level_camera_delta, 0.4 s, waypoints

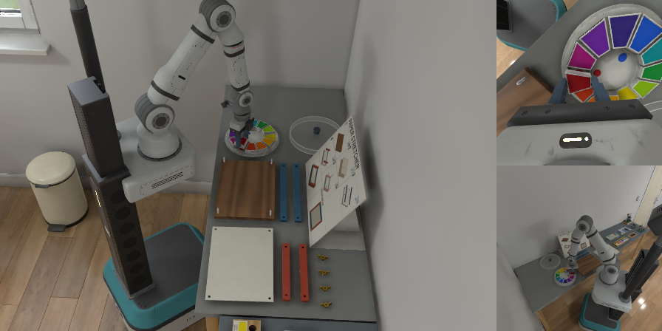R -11 1362 1569, 1 100 0, 54 0 84, 46. Base. Camera 1414, 1 69 72, 100 -1 0

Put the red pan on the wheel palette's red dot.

R500516501500499500492 B500500500
